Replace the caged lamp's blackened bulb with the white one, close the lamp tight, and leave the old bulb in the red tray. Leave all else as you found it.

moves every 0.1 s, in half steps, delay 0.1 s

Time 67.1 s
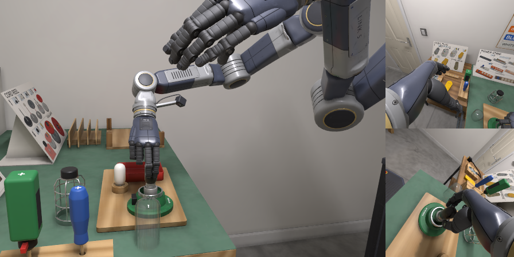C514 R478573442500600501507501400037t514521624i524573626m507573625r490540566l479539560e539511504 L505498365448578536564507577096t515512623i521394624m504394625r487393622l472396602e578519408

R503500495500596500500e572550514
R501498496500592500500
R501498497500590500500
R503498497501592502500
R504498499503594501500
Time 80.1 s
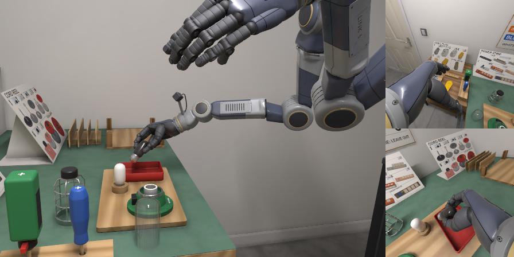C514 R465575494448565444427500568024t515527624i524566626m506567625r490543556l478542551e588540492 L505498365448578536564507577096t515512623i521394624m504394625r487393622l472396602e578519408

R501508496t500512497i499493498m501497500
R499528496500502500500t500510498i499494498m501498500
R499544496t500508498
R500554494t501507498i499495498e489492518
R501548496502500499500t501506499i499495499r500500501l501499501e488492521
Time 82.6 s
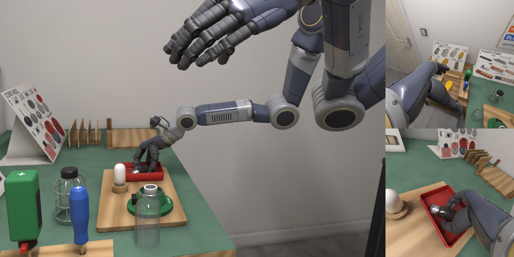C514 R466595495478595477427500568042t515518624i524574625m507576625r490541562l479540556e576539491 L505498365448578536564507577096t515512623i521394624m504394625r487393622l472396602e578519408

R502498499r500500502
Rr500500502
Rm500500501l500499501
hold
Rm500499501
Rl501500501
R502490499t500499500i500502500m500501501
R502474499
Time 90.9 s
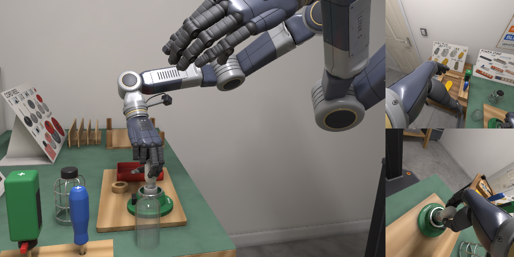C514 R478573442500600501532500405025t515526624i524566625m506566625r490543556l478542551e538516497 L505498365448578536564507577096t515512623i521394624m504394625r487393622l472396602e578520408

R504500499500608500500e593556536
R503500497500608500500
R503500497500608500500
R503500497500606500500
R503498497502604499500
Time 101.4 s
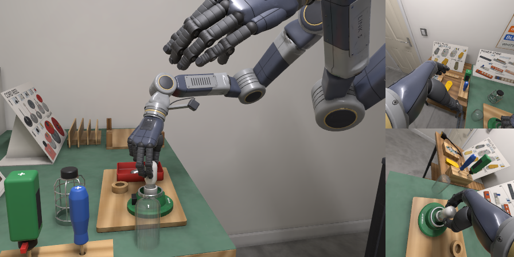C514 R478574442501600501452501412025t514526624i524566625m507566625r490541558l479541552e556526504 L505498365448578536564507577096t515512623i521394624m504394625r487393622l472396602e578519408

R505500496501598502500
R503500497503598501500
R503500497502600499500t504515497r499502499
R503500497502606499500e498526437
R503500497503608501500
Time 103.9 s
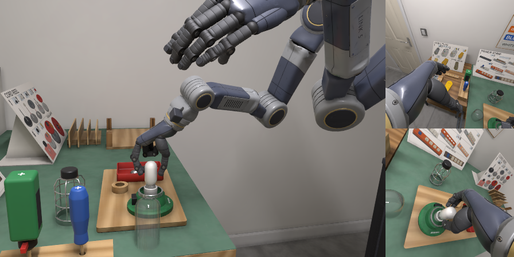C514 R478573441501600500400501499037t515521624i524572625m506572625r490541564l478539558e566537491 L505498365448578536564507577096t515512623i521394624m504394625r487393622l472396602e578519408

R500498500498396501500
R500498500498398501500e455446568
R503498501498398501500l500500501
R503498501497400499500
R502496499497398499500
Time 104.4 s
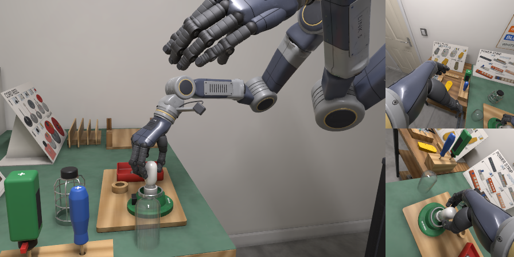C514 R478574442500600502445502416037t515521624i524572625m506572625r490541566l479539560e554524505 L505498365448578536564507577096t515512623i521394624m504394625r487393622l472396602e578519408

R501494497497396499500
R501494496497394499500
R501496496498392501500t500505500i500495500m500496500
R501500496498392501500
R503500497497406499500i500495500m500496500
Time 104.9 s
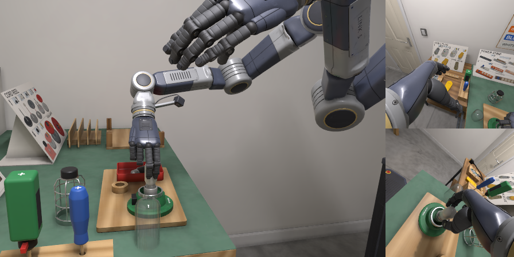C514 R478574442500600501531501405035t515521624i524571625m506572625r490541566l479539560e535512497 L505498365448578536564507577096t515512623i521394624m504394625r487393622l472396602e578519408

R503498497498446501500t500504500i500495500m500496500
Rt500499500i499500500m500496500
Ri500501500m500496500
Rt500503500i500497500m500500499
R502498499502500499500t500510498i500494499m500498499r500500498l500500498
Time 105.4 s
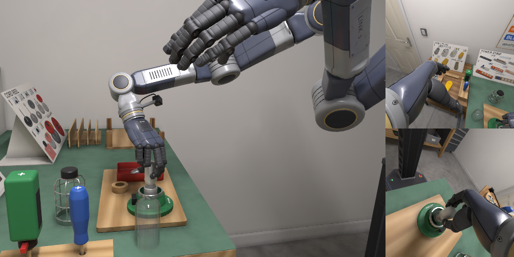C514 R478574441500600500569500428029t515523624i524568626m506566625r490541566l479539560e526506485 L505498365448578536564507577096t515512623i521394624m504394625r487393622l472396602e578520408

R502498499502502499500t501512498i499493499m500497499r500500497l501500497
R502500499500532500500t500509498i499495499e517510532
R502502499500576500500t501510498i499494498m500495498r500500497l501501497
R504502501503602501500t500511497i499493498r500500497
R504502501503608501500t501513497i499493498m500494498l500500498e590556571
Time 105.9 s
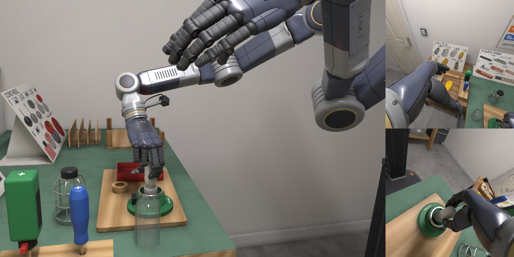C514 R478574442500600500547500412026t515525624i524567626m506566625r490540563l479540557e531509493 L505498365448578536564507577096t515512623i521394624m504394625r487393622l472396602e578519408

R503502501500608500500t502514496i498492498r500500497l500500498
R502502499500606500500t503515497m500493498l500500498
R504500499500602500500r500501497l500501498
R504500499501598502500i499491498l500501498
R503502497501596502500t502515496r500501498l500501498
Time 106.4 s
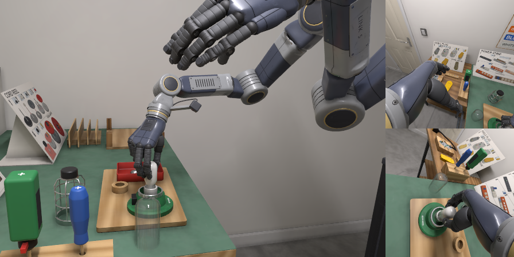C514 R478574442501600500451501413026t515526624i524567625m506566625r490541559l479540553e554524505 L505498365448578536564507577096t515512623i521394624m504394625r487393622l472396602e578519408

R503500497501596502500
R503500497502598499500e531544441
R503500497502604499500t503515496r500501499l500501499
R503500497503608501500e486520435
R503502497503610501500
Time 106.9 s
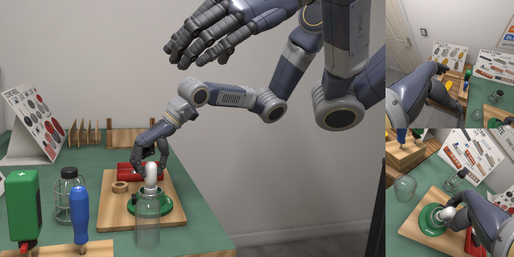C514 R478574442501600499401501488025t514526624i524566626m507566625r490542557l478542551e566536492 L505498365448578536564507577096t515512623i521394624m504394625r487393622l472396602e578519408

R503502497502610499500
R503500497504608499500e419478441
R503500497504598499500t503511497i499495498m500495498
R503500497502560499500t501503500i500498500m500498500
R503498497502520499500t500499500i500501500m500501500
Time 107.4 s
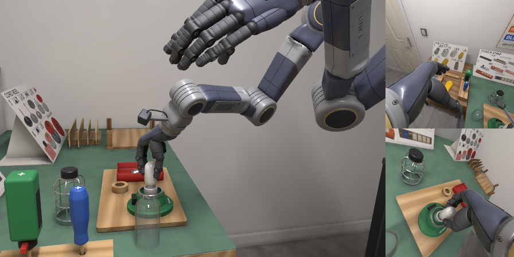C514 R478574442500600499436501577026t514525624i524566625m507566625r490542556l478542551e551534477 L505498365448578536564507577096t515512623i521394624m504394625r487393622l472396602e578520408

Rt500498500i500502500m500502500
Rt501497500i500504500m500503500
Rt501496500i500505500m500504500
Rt501497500i500505500m500504500r500498503l500499501
Rt501499500i499503500r500498506l501498505
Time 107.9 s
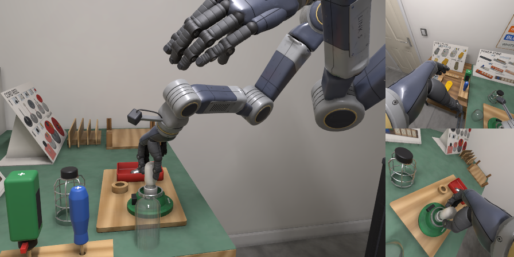C514 R478574442500600499443500582033t514522624i525570626m507570625r490542556l478542551e549533475 L505498365448578536564507577096t515512623i521394624m504394625r487393622l472396602e578520408

Rr500499505l501497505
Rr500500503l501498505
Rr500500502l500500503
R502496499r500500502l500500503
R502494499500490500500r500500502
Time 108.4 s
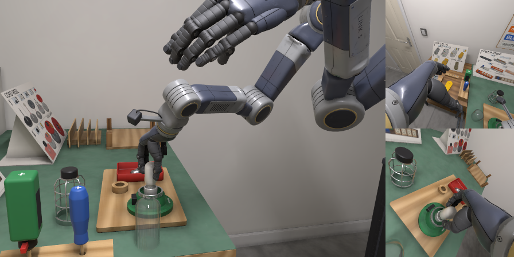C514 R478574441500600500443500582037t515521624i524573626m507573625r490540562l479539557e549533475 L505498365448578536564507577096t515512623i521394624m504394625r487393622l472396602e578519408

R502494499500450500500r500500502
R503498501500410500500r500500502l500500501e559520556
R504498501498394501500
R504498499498392501500e565512554
R502498499498392501500
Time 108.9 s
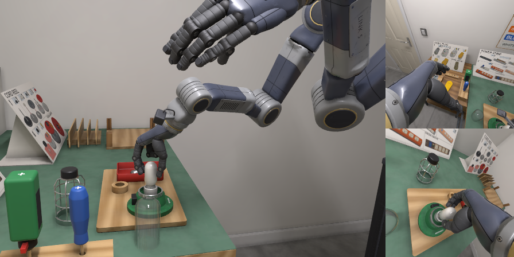C514 R478574442501600500408501539037t515521624i524573626m507573625r490540565l478539559e560536484 L505498365448578536564507577096t515512623i521394624m504394625r487393622l472396602e578519408

R499498498498392501500e517484562
R499498498499396503500
R503500501498400501500
R503498501497400499500
R501496502497400499500
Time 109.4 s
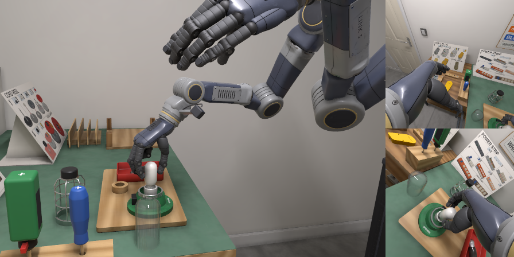C514 R478574441501600501417501444037t515521624i524573626m507573625r490540565l478539559e562531501 L505498365448578536564507577096t515512623i521394624m504394625r487393622l472396602e578519408

R502496499498400501500
R501496497498398501500
R501496497497396499500
R501496497497394499500t500501500i500498500m500499500
R501498497498392501500t500505500i500494500m500495500e404438429
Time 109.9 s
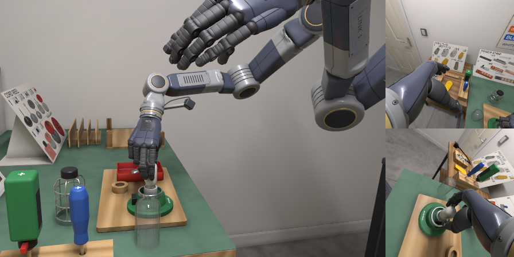C514 R478574442501600501509501400037t515521624i524573626m507573625r490540565l478539559e538514499 L505498365448578536564507577096t515512623i521394624m504394625r487393622l472396602e578520408

R501500497498392501500t500505500
R501498497500420500500t500505500i500494500m500495500
R505498496500464500500t500504500i500499500m500499500
R504498501t500504499i500497499m500499499
Rt500511497i499495498m500496498r500500498l501500498
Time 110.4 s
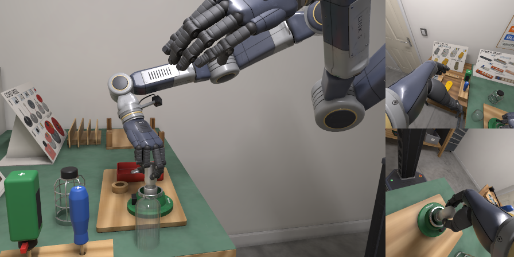C514 R478574441500600500569500427028t515524625i524568626m507567625r490540565l478539559e525505485 L505498365448578536564507577096t515512623i521394624m504394625r487393622l472396602e578520408

Rt501516496i499491498m499493498r500500497
Rl501500497
R504498499500510500500t502515496i499491498m500493498r500500497
R504500499502550499500r500500497l501500498
R504502499503588501500l500500498e564544582
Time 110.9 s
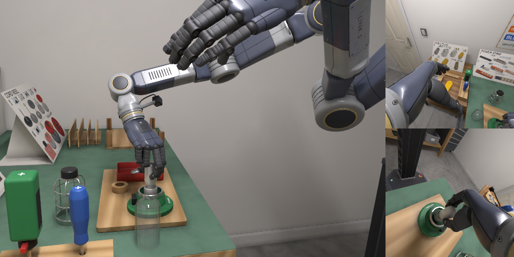C514 R478574442500600500567500426025t515526624i524567626m506566625r491540562l479539556e526505486 L505498365448578536564507577096t515512623i521394624m504394625r487393622l472396602e578519408

R504502501501606502500r500500497l500500498
R504502501500608500500
R504502499500606500500r499501497l500501498e586548547
R504502499500602500500
R504502499500598500500
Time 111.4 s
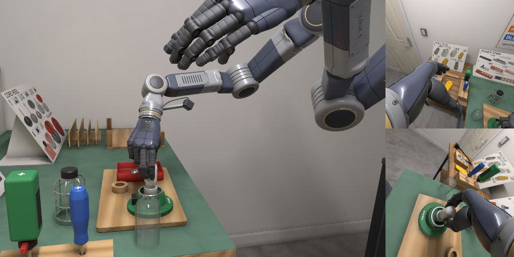C514 R478575442501600501471501404025t514526624i524566625m507567625r490541558l479540553e551521506 L505498365448578536564507577096t515512623i521394624m504394625r487393622l472396602e578519408

R503502497501596502500t504515496r500501499l500501498
R503500497501596502500
R503500497500598500500
R503500495502602499500r500501499l500501500
R503500495503606501500
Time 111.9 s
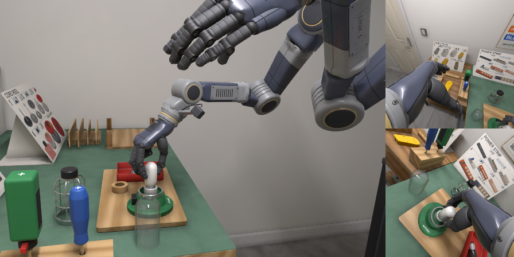C514 R478575442501600499406501465025t514526624i524566625m507566625r490542557l478541551e565534496 L505498365448578536564507577096t515512623i521394624m504394625r487393622l472396602e578519408

R503500497503608501500e481518432
R503500497503610501500
R501500497503610501500
R501500497503610501500e420476438
R503500495503588501500t502509498i499496499m500497499
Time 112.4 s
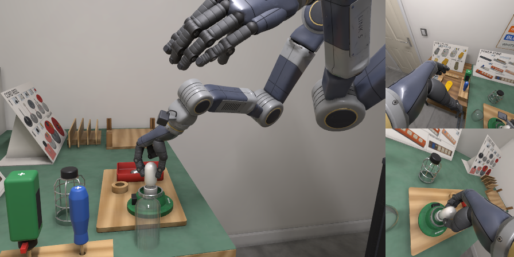C514 R478575442500600499415501553025t514526624i524566625m507566625r490542556l478542551e557536482 L505498365448578536564507577096t515512623i521394624m504394625r487393622l472396602e578519408

R501498496502546499500t500501500i500499500m500499500
R501498497t500499500i500501500m500501500
Rt501497500i500503500m500502500
Rt501497500i500504500m500504500
Rt501497500i500504500
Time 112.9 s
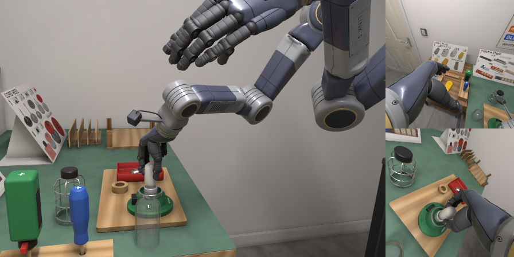C514 R478575442500600499443501582029t513524624i524568626m506568625r490542556l478542551e549532475 L505498365448578536564507577096t515512623i521394624m504394625r487393622l472396602e578519408

Ri500503500r500500501
Ri500502500m500502500r500498503l500500503
Rr500498506l501498505
R503494501t501500500r500499504l501498506
R502492499500480500500
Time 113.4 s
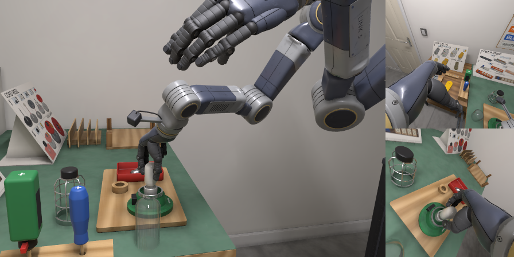C514 R478575441500600500443501582036t514521624i524572626m507572625r490541559l478541554e549532475 L505498365448578536564507577096t515512623i521394624m504394625r487393622l472396602e578519408

R502496499500436500500r500500502
R504500501500404500500l500500502e565522560
R504498501498392501500r500500502
R504498499498390501500r500500502e559508556
R501498497498392501500r500500502l500499501
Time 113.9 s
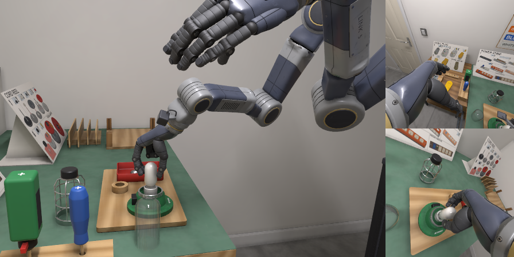C514 R478574442501600500406501533036t515521624i524573626m507573625r490541563l478540559e561536486 L505498365448578536564507577096t515512623i521394624m504394625r487393622l472396602e578519408

R501498497498394501500r500500502e508476567
R501498497498396501500
R503500501498400501500
R503498501497404499500
R501498502497406499500
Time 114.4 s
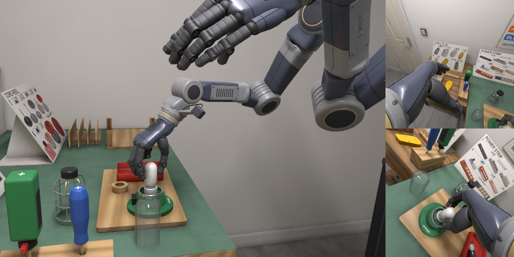C514 R478575441501600501421501439036t515521624i524573626m507573625r490540566l478539560e561529503 L505498365448578536564507577096t515512623i521394624m504394625r487393622l472396602e578519408

R500496500498404501500
R501496497498402501500
R503496497497398499500
R501496497497394499500t500501500i500497500m500499500
R501498497498392501500t500504500i500494500m500495500e404440423
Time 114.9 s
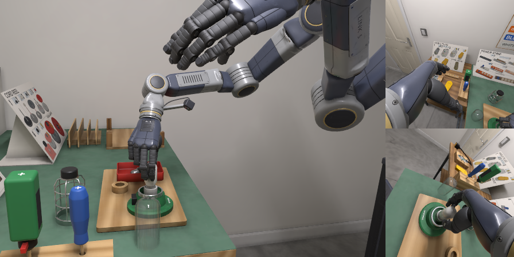C514 R478575442501600501511501401036t515521624i524572626m507573625r490541566l478539560e537513499 L505498365448578536564507577096t515512623i521394624m504394625r487393622l472396602e578520408

R503502497500392500500i500494500
R503498497500424500500t500504500i500494500m500495500
R503496497500468500500t500504500i500499499m500495500
Rt500499500m500495500
Rt499501500i499497500m500499500
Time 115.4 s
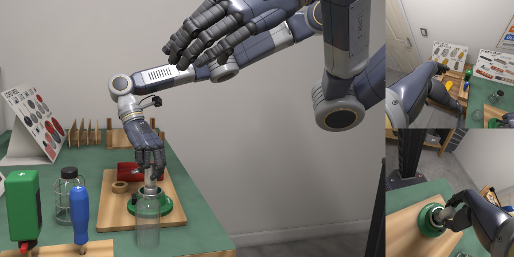C514 R478575441500600500569500428028t516524625i524567626m507567625r490541566l478539560e525504485 L505498365448578536564507577096t515512623i521394624m504394625r487393622l472396602e578520408

Rt500507498i499493499m500498498r500500499l501500499
Rt500513497i499492499m500496498r500500497l501500497
R502500499m500495498
R503502501i499493498r500500497l501500497
Ri499492498r500500497l501501497
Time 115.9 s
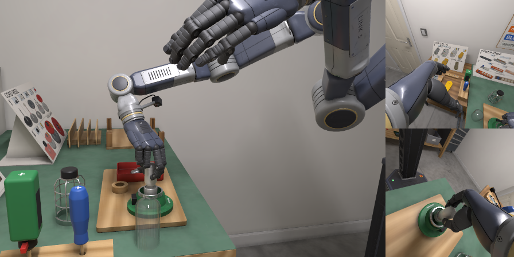C514 R478575441500600501569500428026t515525624i524566626m507566625r490540563l479539557e525504484 L505498365448578536564507577096t515512623i521394624m504394625r487393622l472396602e578519408

Rt501512497m499494498
Rt501514497i499491498m499493498r500500497l500500498
Rt501515496l500500498
R503502501500512500500r500501497l500500498
R503502501500550500500l500501498
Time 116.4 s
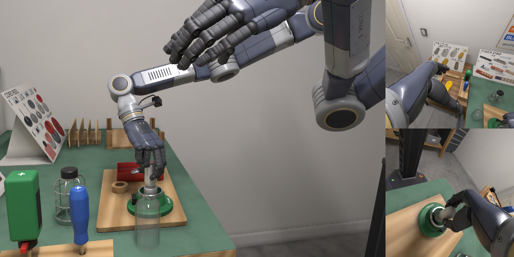C514 R478575441500600500568500427025t515526624i525566626m506566625r491540559l479540553e525504484 L505498365448578536564507577096t515512623i521394624m504394625r487393622l472396602e578519408

R503504501501584502500i498490497m500493497e559542581
R503504501501598502500t502515496r499501499l500501499
R503504501500600500500
R503504501500600500500e582546550
R503504501502600499500t503515497r500501499l500501499
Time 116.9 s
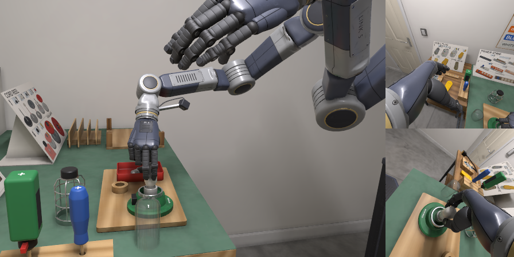C514 R478575442501600501486501401025t514526624i525566625m506566625r490542557l478541552e545517504 L505498365448578536564507577096t515512623i521394624m504394625r487393622l472396602e578519408

R502504499500596500500
R502504499501592502500
R504504499501590502500
R504502499500592500500
R502502499500594500500
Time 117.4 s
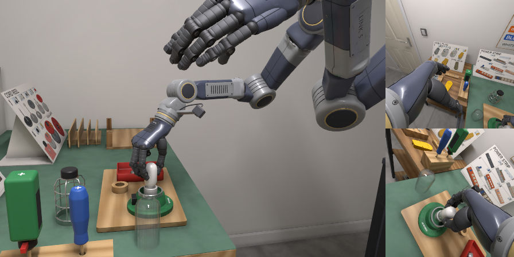C514 R478575442501600500420500440025t514525624i525565625m506566624r490543556l478542551e559526506 L505498365448578536564507577096t515512623i521394624m504394625r487393622l472396602e578519408

R501504497503596501500
R504502499503582501500
R504502499501562502500t504516496i498492498m500494498e493514462
R502502499500550500500
R504502499500548500500
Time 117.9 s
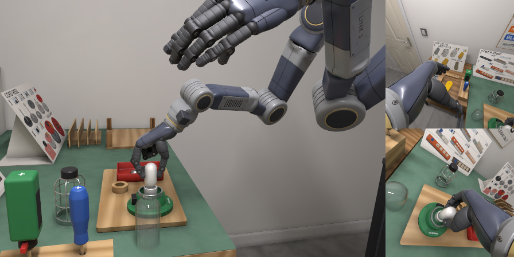C514 R478575442500600499400500508025t514525624i524565625m506565625r490543556l478542551e564536491 L505498365448578536564507577096t515512623i521394624m504394625r487393622l472396602e578519408

R503502497502548499500
R503502497502548499500
R501502497501546502500
R501502497501546502500
R502502499500548500500
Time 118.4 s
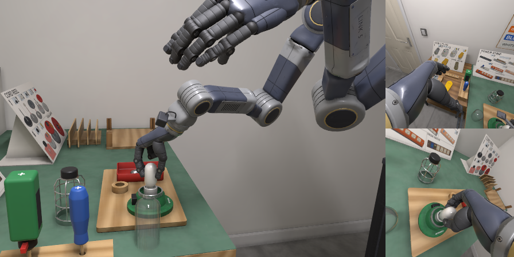C514 R478575442500600500415500553025t513525624i524565625m506566625r490543556l478542551e557535483 L505498365448578536564507577096t515512623i521394624m504394625r487393622l472396602e578519408

R502502499500548500500e459486474
R502502499502548499500t507516496i498491498
R504502499502546499500
R504502499500532500500
Rt510516496
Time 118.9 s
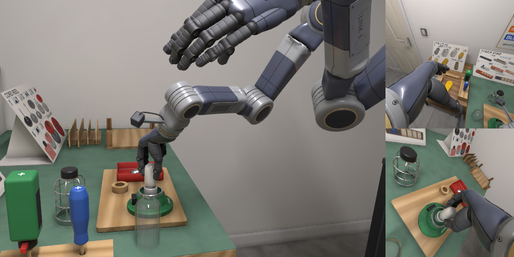C514 R478575442500600500441500580025t511526624i524565626m506566625r490543556l478542551e549533477 L505498365448578536564507577096t515512623i521394624m504394625r487393622l472396602e578520408

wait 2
Rt510514497i498492498
Rt504506499i499497499m500497499
Rt500499500i500501500m500501500
Rt500498500i500502500m500502500
Rt500497500i500503500m500503500
Rt500496500i500504500m500504500
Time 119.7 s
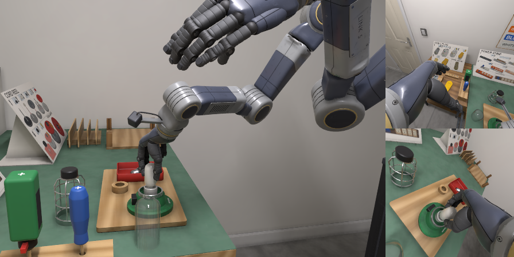C514 R478576442500600500443500582028t511524624i524567626m506568625r490543556l478542551e549532476 L505498365448578536564507577096t515512623i521394624m504394625r487393622l472396602e578519408

Rt502490500i500512499m500510500r500500503l500499503
Rt503483500i500518499m500517500r500499504
Rt503482500i499520499m500519500r500498507l501498506
Rt502488500i499513500l500499503
Rr500500503l500500503
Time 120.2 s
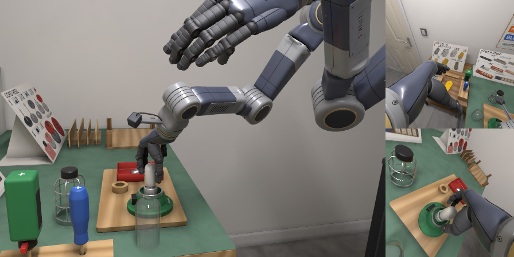C514 R478576442500600500443500582063t513508624i524586625m506585625r490541560l478540554e549532476 L505498365448578536564507577096t515512623i521394624m504394625r487393622l472396602e578519408

Rr500500502l500500502
Rr500500502
Rt501500500
Rr500500502l501500501
R502484499500496500500
R502466499500490500500
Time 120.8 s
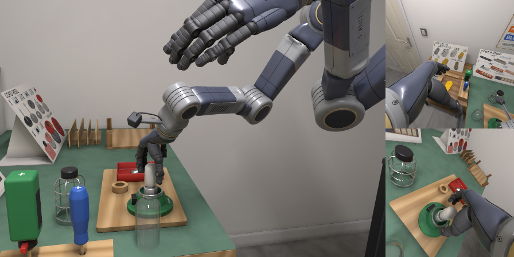C514 R478576442500600500443500582074t515502624i523592625m506591625r490541566l479540559e549532476 L505498365448578536564507577096t515512623i521394624m504394625r487393622l472396602e578519408

R502444499500482500500l500499501
R503430495500474500500
R504442473500460500500e489490518
R508470449500448500500e492492513
R509494434500442500500
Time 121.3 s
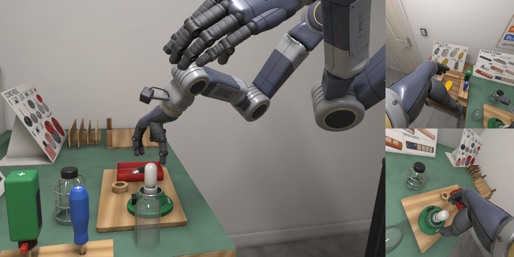C514 R478561438500600500423500564074t515502624i523592625m506591625r490541566l479539560e548531479 L505498365448578536564507577096t515512623i521394624m504394625r487393622l472396602e578520408

R508508425500438500500
R508514423500438500500
R508514425500440500500
R509514427498440501500e491492505
R510514429498442501500e487488505
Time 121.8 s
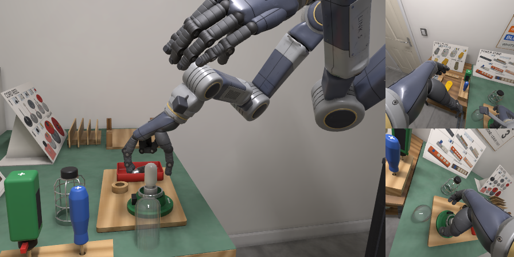C514 R480564418500600501401500511074t515502624i523592625m506591625r490541566l479539560e547531480 L505498365448578536564507577096t515512623i521394624m504394625r487393622l472396602e578519408

R506512443498454501500
R505508460498468501500
R505504477498482501500
hold
hold
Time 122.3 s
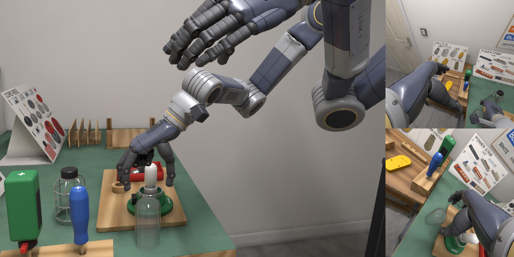C514 R481567406500600500402500479074t515502624i523592625m506591625r490541566l479539560e545529480 L505498365448578536564507577096t515512623i521394624m504394625r487393622l472396602e578519408

hold
R502520499
R500542500
R502556499
R502560499t500506500i500495500m500496500
R504556499t500507500i500494500m500495500e508506497
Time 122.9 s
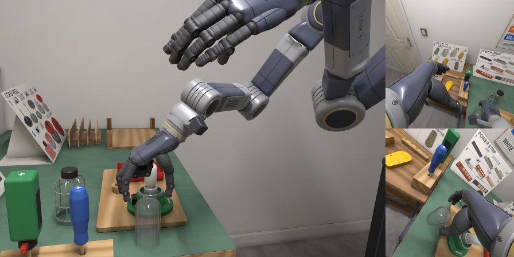C514 R481575406500600500402500479074t515502624i523592625m506591625r490541566l479539560e548531480 L505498365448578536564507577096t515512623i521394624m504394625r487393622l472396602e578519408

R504546499500500500500m500495500
R503526501t500506500i500494500m500495500
Rt500505500i500495500m500495500
Rt500505500i500495500m500495500
R502498499t500504500i500495500m500495500
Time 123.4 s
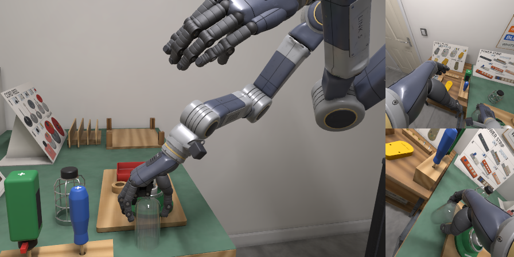C514 R481585406500600500402500479057t515511624i523583625m506584625r490541566l479539560e549532479 L505498365448578536564507577096t515512623i521394624m504394625r487393622l472396602e578519408

Rt500504500i500495500m500495500
Rt500499500i500501500m500495500
R502498499t500506500i500498500m500498500r500500499l500500499
Rt501513499i500495500m500496499r500500497l501500498
Rt501520497i499491499m500494498l501500497
Rt501518497m500493498r500500497
